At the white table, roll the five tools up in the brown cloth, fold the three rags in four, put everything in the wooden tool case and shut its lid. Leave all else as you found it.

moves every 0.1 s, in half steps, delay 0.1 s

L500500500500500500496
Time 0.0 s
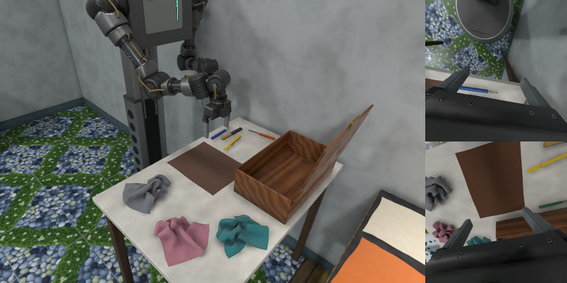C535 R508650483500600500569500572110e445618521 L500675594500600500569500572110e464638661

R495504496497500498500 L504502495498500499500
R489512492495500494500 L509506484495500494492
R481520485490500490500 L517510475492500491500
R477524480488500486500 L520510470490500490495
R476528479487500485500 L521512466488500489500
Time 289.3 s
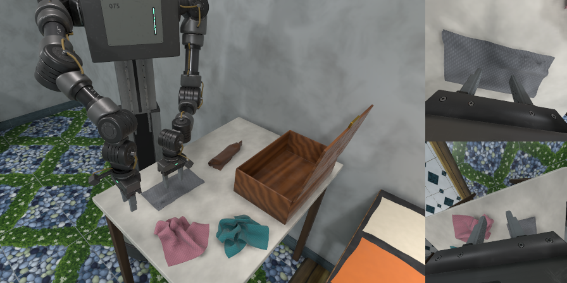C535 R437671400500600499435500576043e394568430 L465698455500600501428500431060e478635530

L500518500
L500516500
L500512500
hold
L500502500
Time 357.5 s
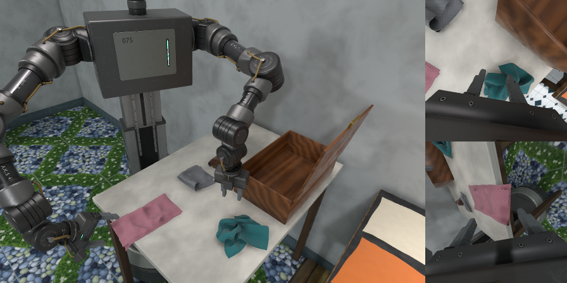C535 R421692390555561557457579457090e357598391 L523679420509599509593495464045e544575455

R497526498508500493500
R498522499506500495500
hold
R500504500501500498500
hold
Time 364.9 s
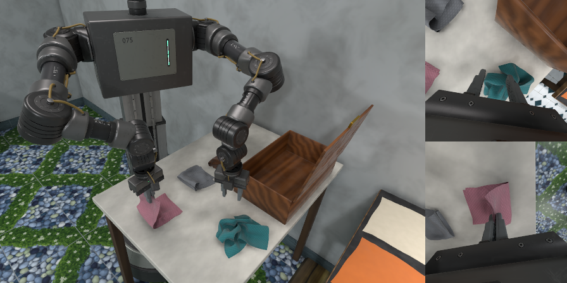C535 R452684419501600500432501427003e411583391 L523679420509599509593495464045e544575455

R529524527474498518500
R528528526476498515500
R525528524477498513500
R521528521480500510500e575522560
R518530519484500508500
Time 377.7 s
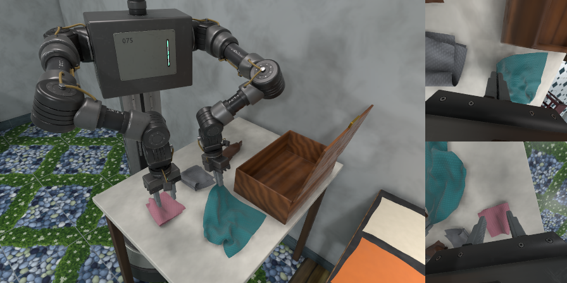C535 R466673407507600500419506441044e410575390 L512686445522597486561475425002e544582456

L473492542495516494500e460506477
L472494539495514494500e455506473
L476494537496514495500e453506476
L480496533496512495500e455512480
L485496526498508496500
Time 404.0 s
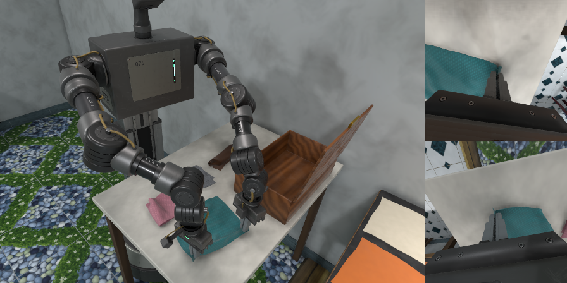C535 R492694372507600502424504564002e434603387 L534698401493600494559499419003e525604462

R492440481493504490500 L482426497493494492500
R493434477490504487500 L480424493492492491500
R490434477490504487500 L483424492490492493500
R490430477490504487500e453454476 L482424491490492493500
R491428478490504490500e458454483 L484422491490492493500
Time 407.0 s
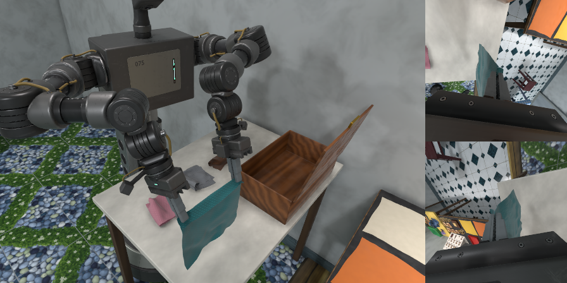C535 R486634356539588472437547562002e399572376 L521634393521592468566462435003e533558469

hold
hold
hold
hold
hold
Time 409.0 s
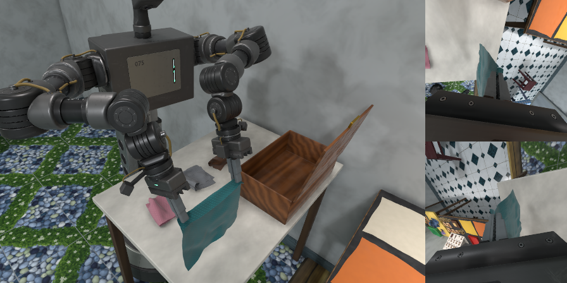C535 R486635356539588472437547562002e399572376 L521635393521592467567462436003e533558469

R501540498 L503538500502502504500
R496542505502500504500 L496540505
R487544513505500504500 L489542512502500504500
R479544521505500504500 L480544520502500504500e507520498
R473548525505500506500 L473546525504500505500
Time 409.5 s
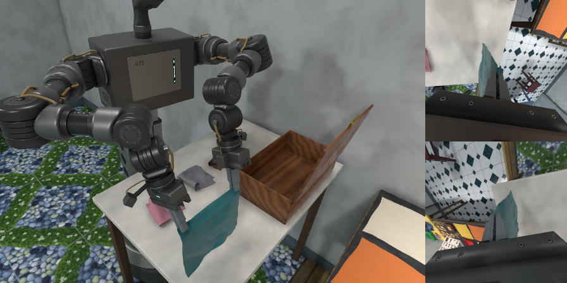C535 R485645358536590475435543563002e400577375 L521645394518593469567466435003e535564468

R468548529505500506500e487514497 L468548529504500505500
R469548531507500508500 L466550532504500505500
R463546535507500508500 L465548536504500505500
R461546538510500507500 L462548539505500506500
R458546538510500507500 L460544540505500506500
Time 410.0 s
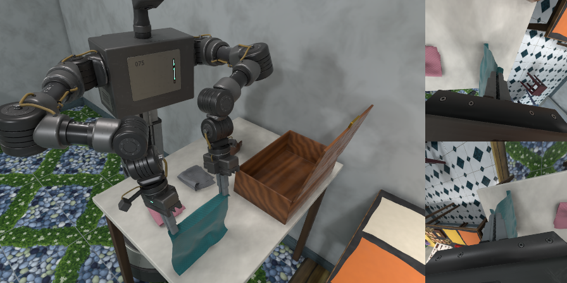C535 R476658366530593480433536565002e396583374 L512658403513595472569471433003e537572467

R457544540508500509500 L457544540505502506500
R458542541507498508500 L456542542504502505500
R457540543507500508500 L457540543504500505500e500522497
R456538544507500508500 L456538544505500506500
R454536543505500506500 L454536543505500506500
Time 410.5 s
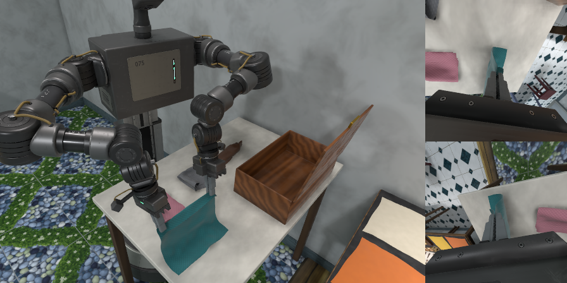C535 R465669376524596486431527567002e391589374 L501668413508597476570477432003e538578467

R457532540506500505500 L457532540504500505500
R458530538506500505500 L458530538504500505500
R462524536505500506500 L462524536504500505500
R465520533505500506500e492504501 L466520535505500506500
R469516531 L469516531504500505500
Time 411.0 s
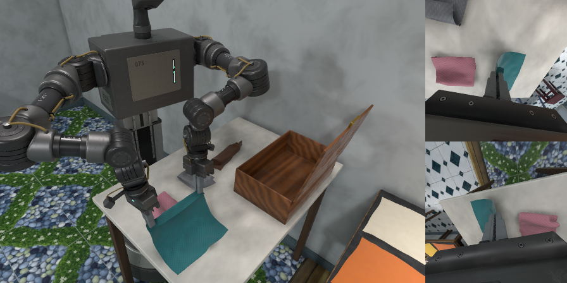C535 R455675385520598490430521568002e387592374 L491675422504598479571482431003e537584466

R470516530505500504500 L471516528504500505500
R475512526505500504500 L473512525502500504500
R480510520 L480510520502500504500
R489506512 L489504512
R495502504502500501500 L496502505
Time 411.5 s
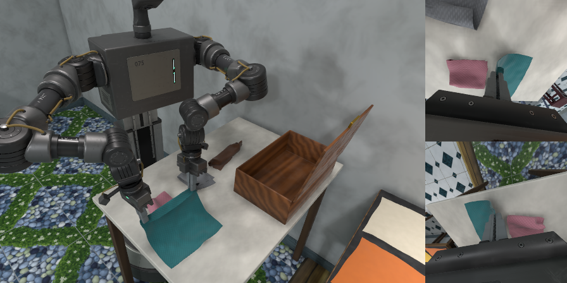C535 R450678391518598493429518569002e385594374 L486678428501598481571486431003e536587465

hold
hold
hold
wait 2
R504508501500500503500 L504508498502500501500
R507516498502500504500 L508516496503500500500
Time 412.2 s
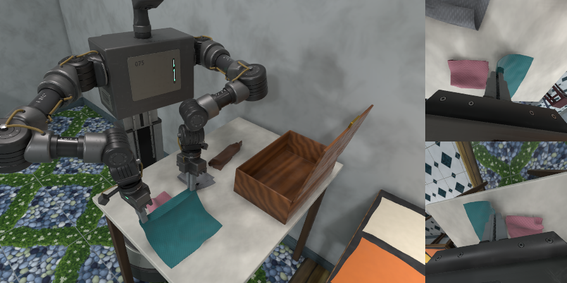C535 R450679391517598493429517569002e385594374 L486679428500598481571486431003e536588465

R509522494505500506500 L510522493503500500500
R513522493505500506500 L512524491504500501500e500506500
R516520489504500505500 L514522488e502508501
R518518486502500504500 L519518485504500501500
R522516481503500502500 L522516481503500502500
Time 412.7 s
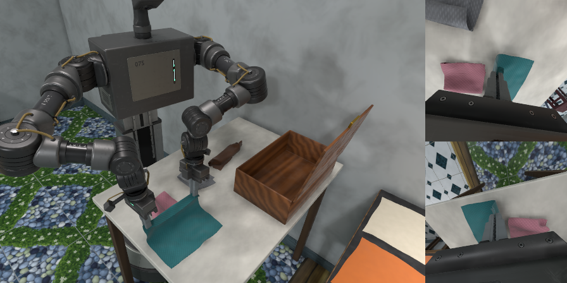C535 R453683389513599496429512569002e389596374 L489684426500599484571489431003e536590465

R524518478505500504500 L525518477505500504500
R528520473505500504500 L529520475505500504500
R531522473504500505500 L531522473506500505500
R531522473504500505500 L532522471506500505500
R531524473505500506500 L532524471505500504500
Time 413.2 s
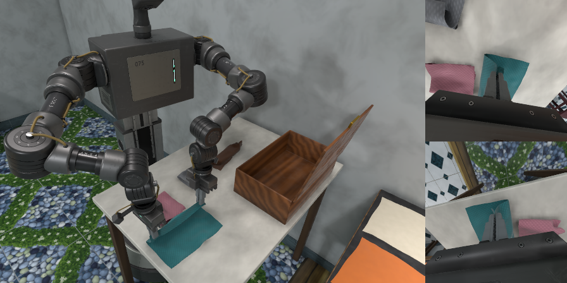C535 R460689382509600500428506569002e398599375 L496689419496599489571495430003e537594466

R529526475506500505500 L529526472505500504500
R527528475505500504500 L527530475505500504500
R523530480502500504500 L524530478505500504500
R521530483502500504500 L521530483504500501500
R514528488 L514528488
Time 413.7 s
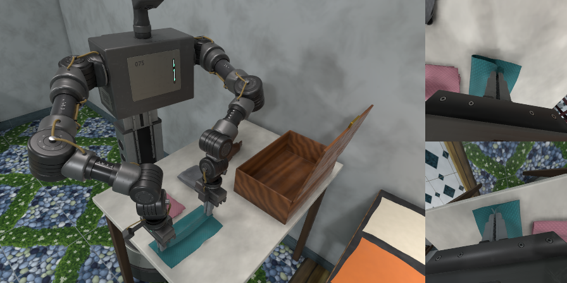C535 R466696377505600504428500569002e408603378 L502696413493600494571500430003e533599465

R512524491 L512524491
R506522495 L508522493
R505518496 L506518495501500498500
R502512497
L501504498
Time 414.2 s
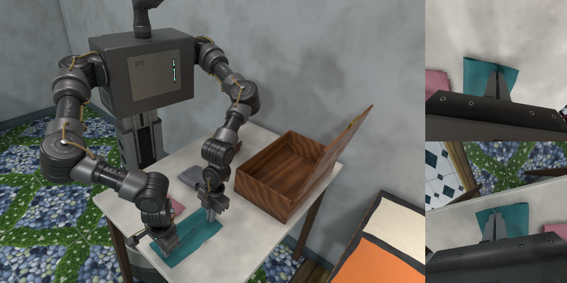C535 R468700375505600504428500570002e410605379 L504701411494600494571500430003e531602464

hold
R498502499
hold
hold
hold
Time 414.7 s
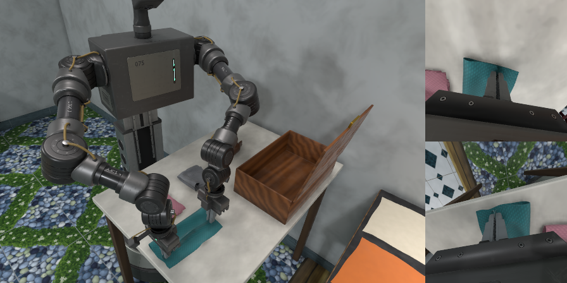C535 R468701375505600505428500569002e411606379 L504701411494600494571500430003e530603464

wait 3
R496504499500500500510 L502504501
R494506501 L500508500
R493510502 L500508500
R496512502500502500506e500500500 L501506498500500500511
L504502495
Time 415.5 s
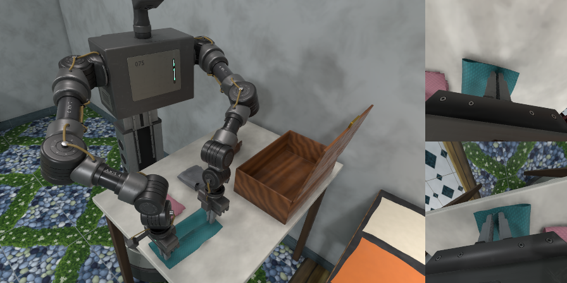C535 R468702375505600505428500570014e410607379 L504702411495600495572500430003e530604464

R500502500500500500506 L508502493500500500517
R502504497 L508502493
R508502493500500500507 L505502494500500500506
R509502492 L505502494
R509502492500500500506 L505502494500500500506
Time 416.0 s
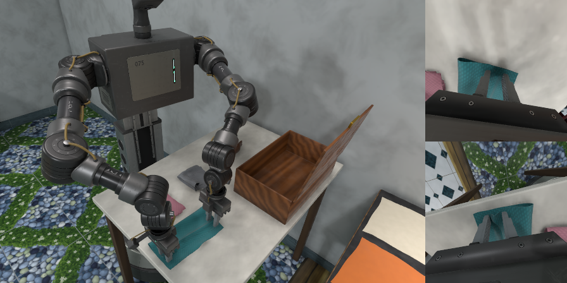C535 R468702375505600505429500570026e411606379 L506702410495600494572500430026e529604464

R509502492 L506502495
R509502492500500500507 L506502495500500500507
R510502490 L508502493
R509502492 L506502492
R508502493
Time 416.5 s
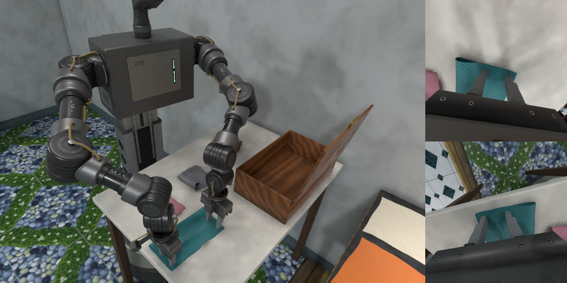C535 R470702373505600505429500570039e413606380 L507702409495600495572500430039e529604463

L502500497
R503492500 L502490501
R502478501 L502476501
R502462504 L501458498e511466498
R502454507 L500444500e514454501
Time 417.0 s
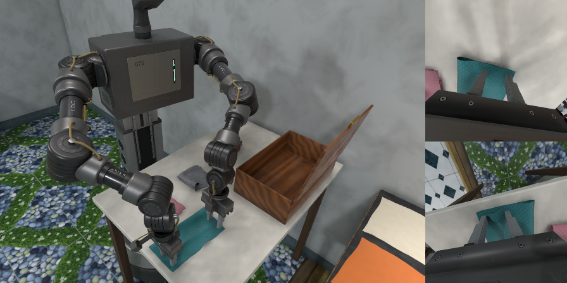C535 R471700372505600505429500570039e414605380 L508700408495600495572500430039e529603463

R501454508 L499440502
R501460508 L499446502
R502474507 L501466498
hold
R500500500
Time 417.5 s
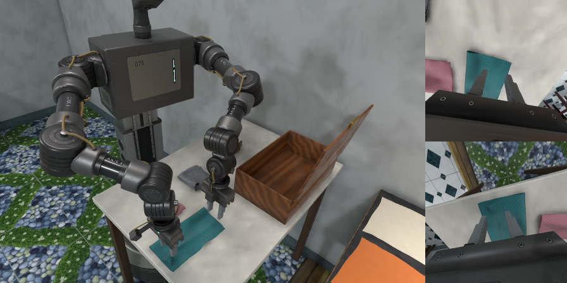C535 R471691374505600504429500570039e412599378 L508688408495600494572500430039e532593464

hold
hold
R506506515499498502500 L501486508498500499500
R511512528496498505503 L504472518500500497503
R516518542495500506500 L509458524498500496500
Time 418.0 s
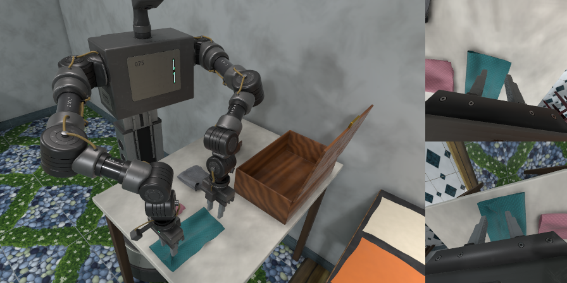C535 R472692375504600504428500569039e413599378 L508687409495600494572499430039e533593464

R517520543494500505505 L511456528499500494500
R516522542495500504500 L510454530498500493500
R513524535496500505500 L512458534499500494500
R511524526 L512462537498500496500
R511524518 L516466542499500494500e535468524
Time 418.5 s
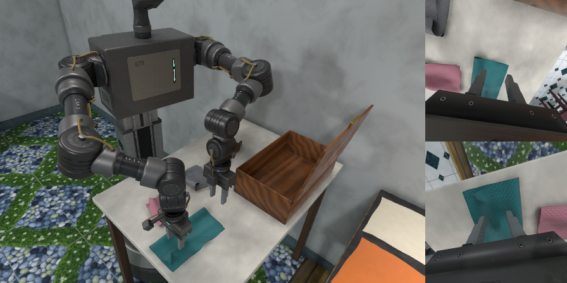C535 R476698385499600500428499569044e422604382 L511675417500600492571495430042e542583469

R510524513 L518468549499500494500e535466527
R506522509 L520466553499500494500e534464528
R501518506 L522468560499500494500
R502510501 L524468564499500494503
R500506500 L526472565501500496500e533458535
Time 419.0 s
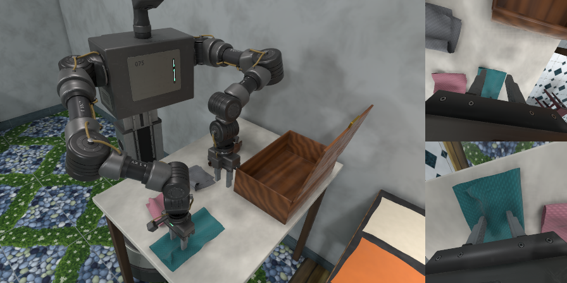C535 R477703387499600500428499570044e423607383 L516667430505599491571490430042e551575477

R498502499 L526472562501498496500e526448535
R494502495 L522474560501498496500
R490502490 L519478555501500496500
R485502483 L519480547500500497500
R482502481 L517484541500500497500
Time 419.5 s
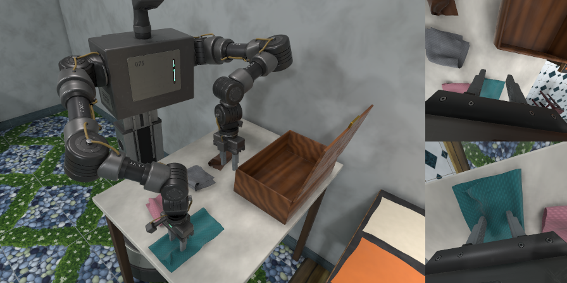C535 R476703386500600500428500569044e422608383 L521661444509599490571487431045e558567485

R480500480500500500500 L513490530
R479500479 L507494520
R479502479
R479502479
R479502479e485492493
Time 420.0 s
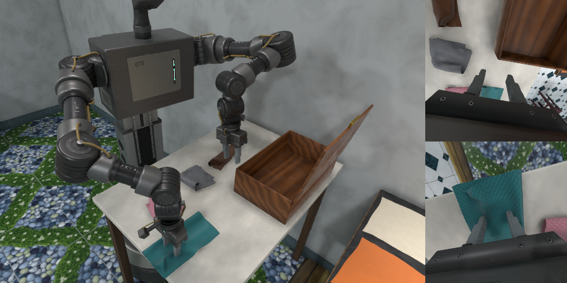C535 R471703381500600500428500569044e418607381 L523660449509599490571486431045e560565488

R480502480
R483500482
R487502487 L500500500
R493502492
R497498498
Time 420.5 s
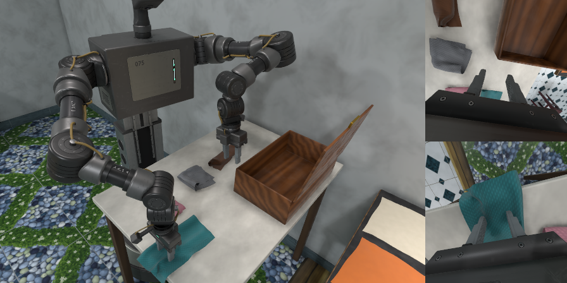C535 R468703377500600500428500569044e414606380 L523660449509599490571487431045e560565488

R500488500
R500474500500498500503
R500460497501492498500
R497454498502484497506
R494454495504476498500
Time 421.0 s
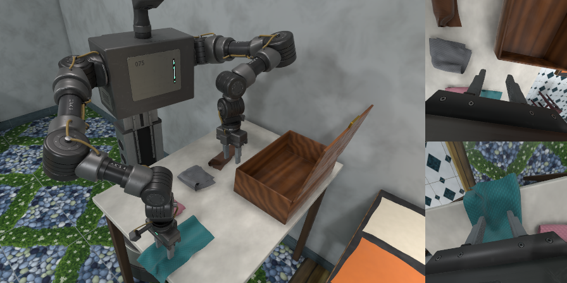C535 R467697377500600500426500567050e413603379 L523660449509599490571487431045e560565488

R495462496504474498500
R498476496504482498500
hold
hold
R500500500
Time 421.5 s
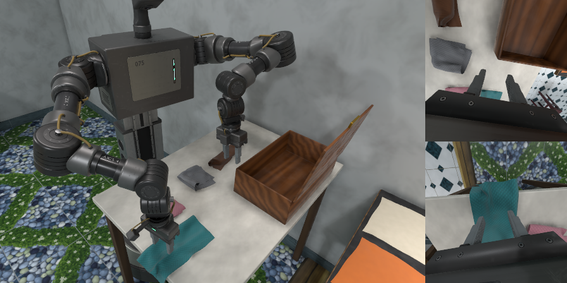C535 R466691376502600503417500556050e410598377 L523660449509599490571487431045e560565488

hold
R497498498501496496504
R492494494503488490500
R488488489507480485505
R485484486510474480500
R485484483511472476504
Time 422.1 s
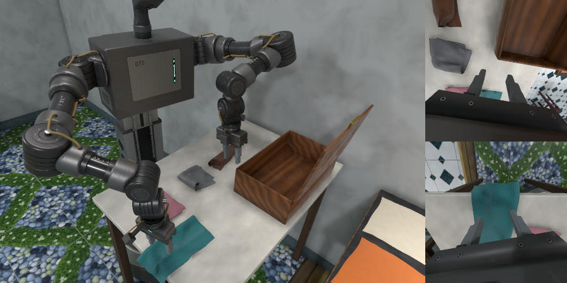C535 R465689374509599507412504548058e405598376 L523660449509599490571487431045e560565488

R483484482512470474500
R483484482511468476504
R485484483509468474500
R484488485508468473504
R484492485507468475500
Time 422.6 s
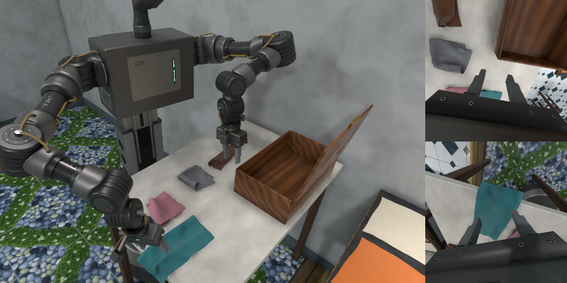C535 R461685370526595520405521524070e390597375 L523660449509599490571487431045e560565488

R484496485504470475500
R485498486501470476500
R484502488499470474503e472500501
R487502487498470473500
R485502486496470472500
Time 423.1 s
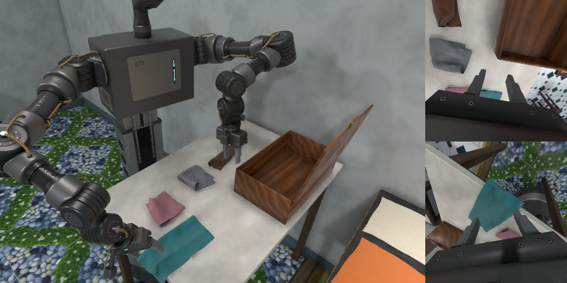C535 R457685367539587530409541500073e381598375 L523660449509599490571487431045e560565488

R485504486496470472500
R485506486496470472503
R485506486495470474500
R486506489495472474500
R489508492495474474500
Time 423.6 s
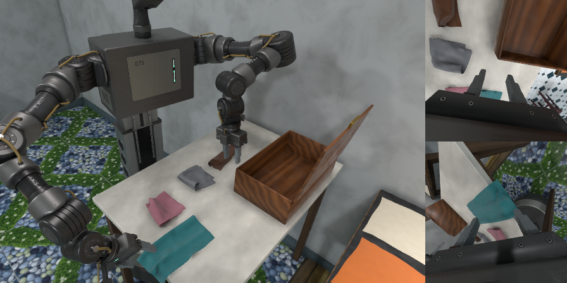C535 R453686363550577539426562474076e377600376 L523660449509599490571487431045e560565488

R490510493497476475503
R493508492497480478500
R495510494499484479500
R497514498501488483500
R498518499502488484500
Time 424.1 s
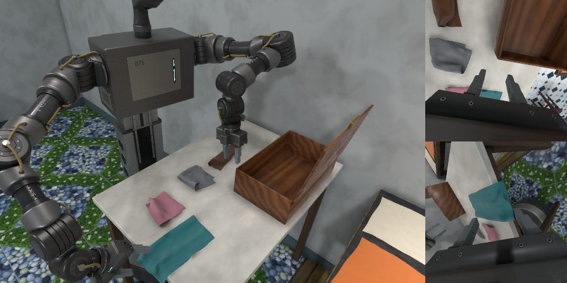C535 R452688362557568546443573462079e378603376 L523660449509599490571487431045e560565488

R498522499502490484500
R498526499501492486500
R498528499501494486500
R500526500501494488500
R498524499502494491500
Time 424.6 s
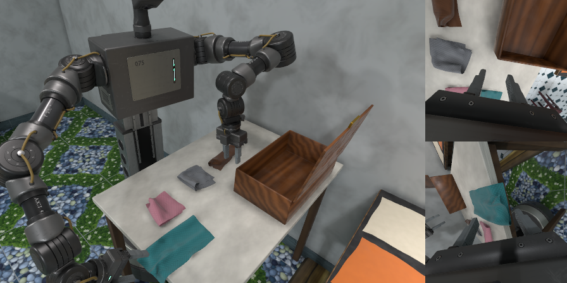C535 R451695361561560552457580459079e383612377 L523660449509599490571487431045e560565488

R500516500500496493500
hold
hold
hold
R503512502
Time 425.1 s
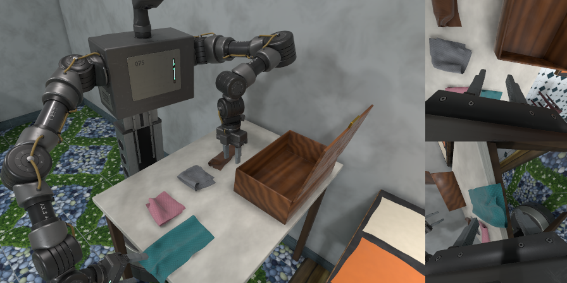C535 R451697361562557553460582458079e385614378 L523660449509599490571487431045e560565488

R508526503502500501497
R510540507
R512542507
R513538510
R513528513
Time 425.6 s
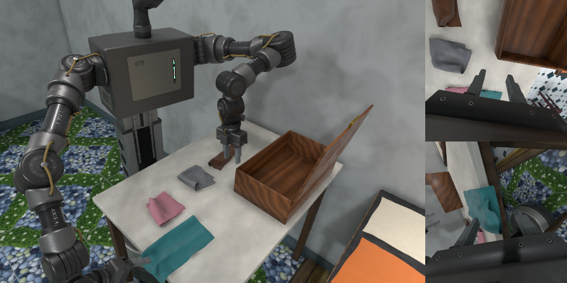C535 R453705362562557554460582459076e390620380 L523660449509599490571487431045e560565488

R517516518
R523508523
R528504529
R529502532
R525500527
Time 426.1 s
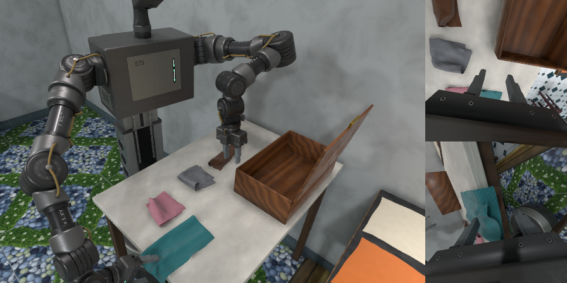C535 R459708369562557554460582459076e391623381 L523660449509599490571487431045e560565488

R520500520
R512496511
R504492505
R500484500
R500480500
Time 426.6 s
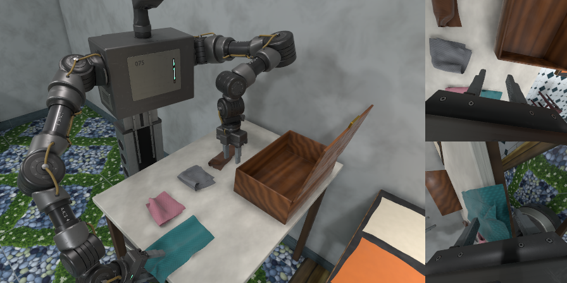C535 R462707371562557554460582459076e390622381 L523660449509599490571487431045e560565488

R498474499
R495470496
R493466492
R495466494
R497466498
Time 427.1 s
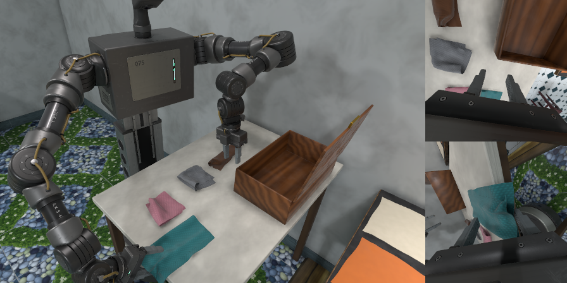C535 R461700370562557553460582459076e387618379 L523660449509599490571487431045e560565488

R498468499
R502470501
R502476501
R505484506
R510490510
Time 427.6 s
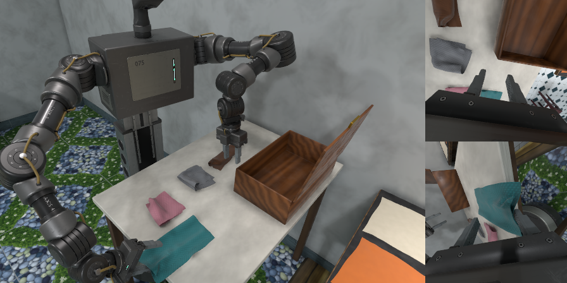C535 R461693370562557553460582459076e383613378 L523660449509599490571487431045e560565488

R513494515
R518496519
R518498519
R515498517
hold
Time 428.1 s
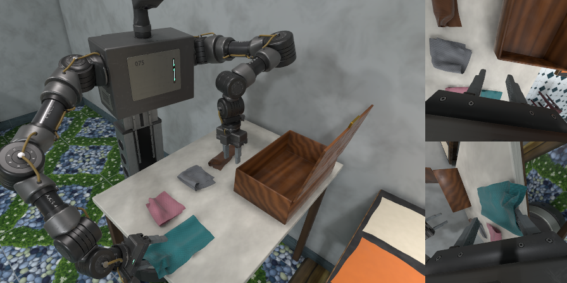C535 R465692374562557554460582459076e383612378 L523660449509599490571487431045e560565488

R504498505
hold
hold
hold
R497506498500500500485
R495512494500500500470
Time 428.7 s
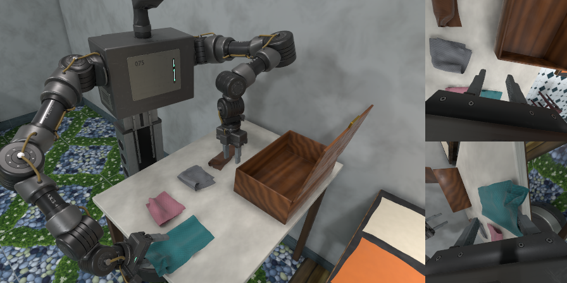C535 R465692375562557554460582459076e383612378 L523660449509599490571487431045e560565488

R493516492
R495514494500500500465
R492516494
R492516494500500500477
R490516493
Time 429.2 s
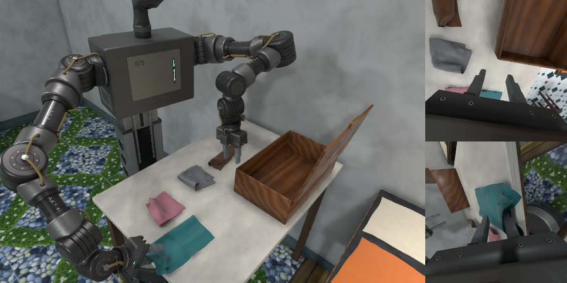C535 R464695373562557554460582459030e384614378 L523660449509599490571487431045e560565488

R493516492498500499483
R493512492
R496508495
R497504498
hold
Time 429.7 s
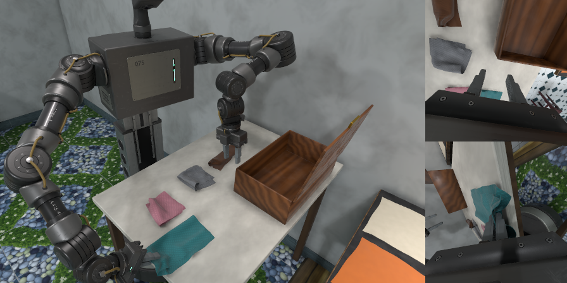C535 R462699371562557553460582459002e385616379 L523660449509599490571487431045e560565488

hold
hold
R503490502496498505500
R505478504493496510500
R506468505489496512500
R507466508486496515500
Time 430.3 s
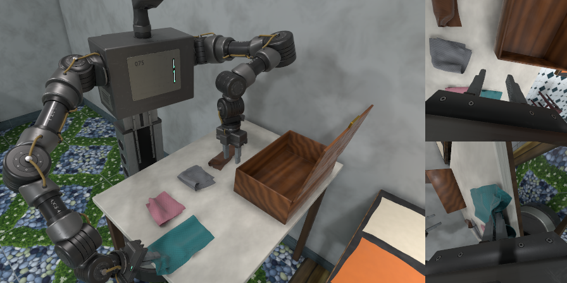C535 R463696372559561552458579456002e385612377 L523660449509599490571487431045e560565488

R508466509483498515500
R511466508482498517500
R514468511481498518500
R518470516480498520500
R521472521479500521500
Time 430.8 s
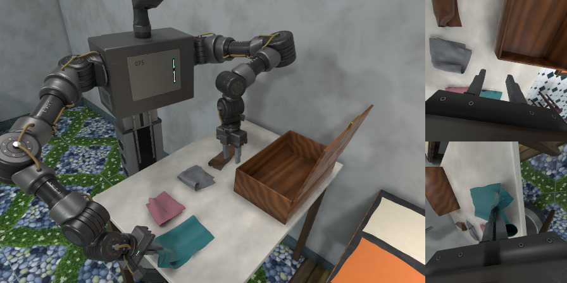C535 R465689374550574545450567446002e384603375 L523660449509599490571487431045e560565488

R525474524477500523500
R525478524476500525500
R526484525476500525500
R528492526473500525500
R529498527473502525500
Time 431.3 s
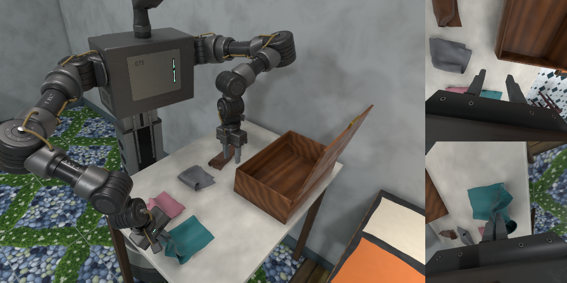C535 R471684379534589529439545435002e392594374 L523660449509599490571487431045e560565488

R531500529472502524500
R531500531472502524500
R530500530472500524500
R530502530473500525500
R531504529473500522500e605482537
